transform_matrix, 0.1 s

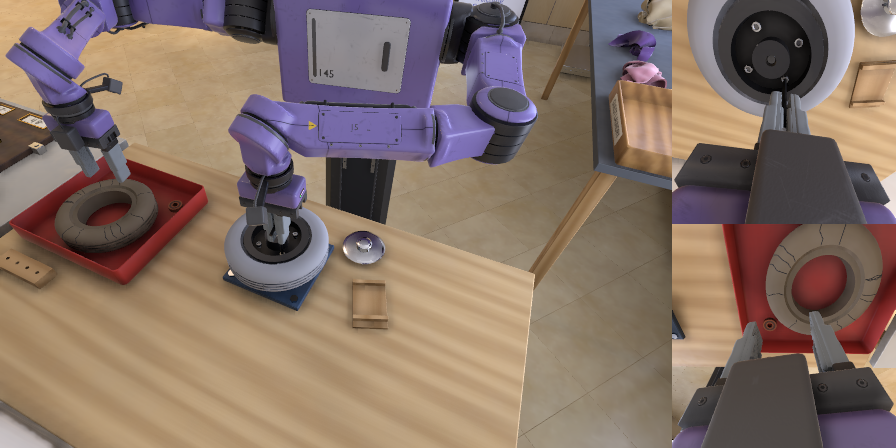R 430 -420 171, 0 0 -100, 0 -100 0, 56. L 482 -63 142, 0 -1 -100, 7 100 -1, 8. Base. Camera 888 120 637, -67 -13 -73, -21 98 2
right matrix: 1.000 0.002 0.003 0.430 0.002 -1.000 0.000 -0.420 0.003 0.000 -1.000 0.171; gripper: 0.056
left matrix: -0.998 0.066 0.000 0.482 0.066 0.998 -0.008 -0.063 0.000 -0.008 -1.000 0.142; gripper: 0.008
base: 0.000 0.000 0.000

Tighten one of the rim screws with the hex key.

left matrix: -0.915 0.403 0.004 0.482 0.403 0.915 -0.002 -0.065 -0.004 -0.001 -1.000 0.142; gripper: 0.000
